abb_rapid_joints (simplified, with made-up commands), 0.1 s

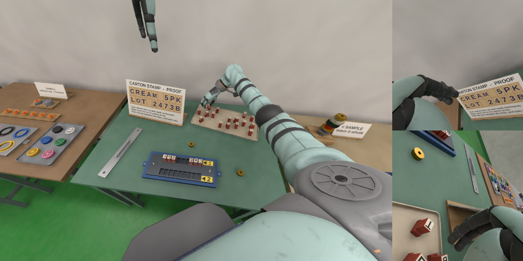R joints 57 42 -19 44 118 -104 -67, 604 -328 95, 24 1 -97, -3 100 1, 26, tips 13 20 105, 20 59 105, 6 59 106. L joints 143 31 -96 77 -101 93 -134, 462 -74 470, 0 0 -100, -100 0 0, 81, tips 13 10 103, 20 -89 104, 5 -89 105. Torso joints 297. Base. Head -23 47. Camera 105 -33 571, 58 -26 -77, -39 -92 3
T_ROB_R: MoveAbsJ [56.7,41.9,-18.8,43.7,117.8,-103.6,-66.5], v10, fine, tool0;
T_ROB_R: g_MoveTo 26.4;
T_ROB_R: Set_thumb [13.0,19.7,104.5];
T_ROB_R: Set_index [19.9,58.7,105.4];
T_ROB_R: Set_middle [5.7,58.9,105.5];
T_ROB_L: MoveAbsJ [143.3,31.3,-95.9,77.3,-101.1,92.9,-134.2], v10, fine, tool0;
T_ROB_L: g_MoveTo 80.6;
T_ROB_L: Set_thumb [12.7,10.3,103.3];
T_ROB_L: Set_index [19.9,-88.9,104.3];
T_ROB_L: Set_middle [5.3,-89.5,105.3];
Set_torso [297.0];
Set_base [0.0,0.0,0.0];
Set_head [-22.9,46.8];

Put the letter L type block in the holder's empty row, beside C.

T_ROB_R: MoveAbsJ [57.1,40.6,-18.7,40.1,115.6,-101.7,-70.5], v150, fine, tool0;
T_ROB_R: g_MoveTo 27.0;
T_ROB_R: Set_thumb [13.2,19.1,104.6];
T_ROB_R: Set_middle [5.7,59.5,105.5];
T_ROB_L: MoveAbsJ [143.4,31.3,-95.9,77.4,-101.1,92.9,-134.2], v10, fine, tool0;
T_ROB_L: Set_index [20.0,-89.0,104.3];
T_ROB_L: Set_middle [5.4,-89.5,105.3];
